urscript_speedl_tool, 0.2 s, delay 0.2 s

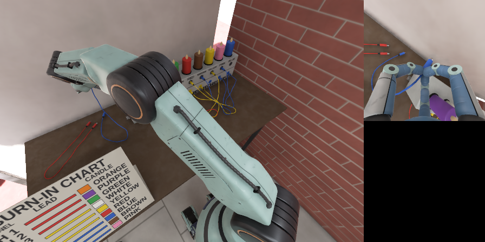R -419 455 538, -28 76 59, 73 -23 64, 1, tips 0 -9 133, 4 3 130, -9 6 133. Base. Head -28 54. Camera 710, 0 81 59, 100 0 0

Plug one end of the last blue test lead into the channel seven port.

speedl(in_tool([0.111, 0.014, -0.240, 0.25, 0.22, -0.03]), a=5)
rq_move(248)
set_thumb([0.000, 0.000, 0.000])
set_index([0.000, 0.000, 0.000])
set_middle([0.005, -0.004, -0.002])
set_base([0.000, 0.000, 0.00])
set_head([0.00, 0.00])
